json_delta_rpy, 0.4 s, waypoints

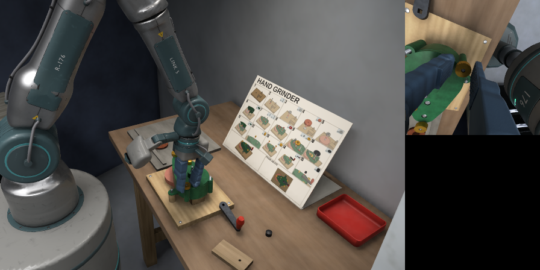R 339 -167 111, -12 5 -99, -94 31 13, 30. Base. Camera -213 -674 759, 66 52 -54, 62 -78 1

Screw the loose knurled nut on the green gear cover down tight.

{"arm": {"position": {"x": 2.1, "y": -12.7, "z": 0.1}, "rotation": {"roll": -0.9, "pitch": 0.6, "yaw": 56.8}}, "base": {"forward": 0.1, "left": -0.2, "turn_left": 0.0}}
